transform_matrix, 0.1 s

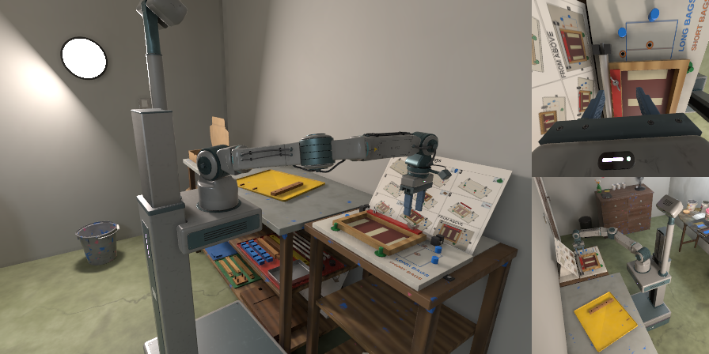R 550 -470 123, 0 -1 -100, -100 3 0, 56. Base. Camera -377 -947 522, 54 79 -29, 82 -57 -1
matrix: -0.027 -1.000 0.004 0.550 -1.000 0.027 -0.008 -0.470 0.008 -0.004 -1.000 0.123; gripper: 0.056
base: 0.000 0.000 0.000

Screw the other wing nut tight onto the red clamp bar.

matrix: -0.029 -1.000 0.003 0.507 -1.000 0.029 -0.006 -0.467 0.006 -0.003 -1.000 0.152; gripper: 0.066
